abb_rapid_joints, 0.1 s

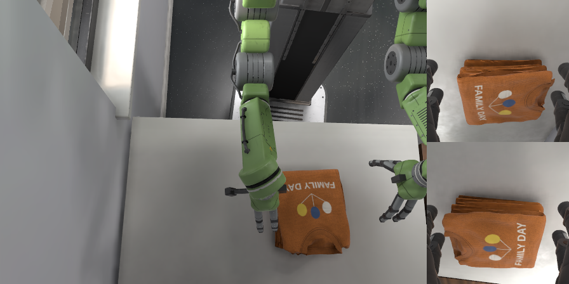R joints -7 -14 65 68 127 151 -62, 502 -110 183, 7 16 -99, -98 -17 -10, 126, tips 18 -75 147, 18 74 147, -18 74 147, -18 -74 146. L joints 7 -35 76 81 127 152 -56, 437 199 192, 12 -15 -98, 98 17 10, 126, tips 19 74 146, 18 -74 147, -18 -74 147, -18 74 147. Torso joints 749. Base. Camera 621 -232 1203, -25 -3 -97, -13 99 0
T_ROB_R: MoveAbsJ [-6.9,-13.5,64.9,68.2,126.9,150.6,-61.9], vmax, fine, tool0;
T_ROB_R: g_MoveTo 126.1;
T_ROB_R: Set_thumb [18.0,-74.7,147.1];
T_ROB_R: Set_index [18.4,74.0,146.6];
T_ROB_R: Set_middle [-18.4,74.1,146.7];
T_ROB_R: Set_ring [-18.4,-74.1,146.5];
T_ROB_L: MoveAbsJ [7.2,-35.4,75.9,80.9,127.0,152.3,-56.5], vmax, fine, tool0;
T_ROB_L: g_MoveTo 126.1;
T_ROB_L: Set_thumb [18.7,74.0,146.0];
T_ROB_L: Set_index [18.4,-74.3,146.8];
T_ROB_L: Set_middle [-18.4,-74.2,146.6];
T_ROB_L: Set_ring [-18.4,74.0,146.7];
Set_torso [749.0];
Set_base [0.0,0.0,0.0];

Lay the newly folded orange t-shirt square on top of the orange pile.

T_ROB_R: MoveAbsJ [-6.9,-13.0,64.6,68.0,127.0,150.4,-61.7], vmax, fine, tool0;
T_ROB_R: Set_thumb [18.0,-74.6,147.1];
T_ROB_R: Set_index [18.4,74.2,147.4];
T_ROB_R: Set_middle [-18.4,74.1,146.8];
T_ROB_R: Set_ring [-18.4,-73.9,146.2];
T_ROB_L: MoveAbsJ [7.1,-34.9,75.7,80.5,127.1,152.2,-56.4], vmax, fine, tool0;
T_ROB_L: Set_index [18.4,-73.6,147.0];
T_ROB_L: Set_middle [-18.4,-73.8,146.9];
T_ROB_L: Set_ring [-18.4,73.0,146.8];
Set_base [-51.7,0.0,0.0];
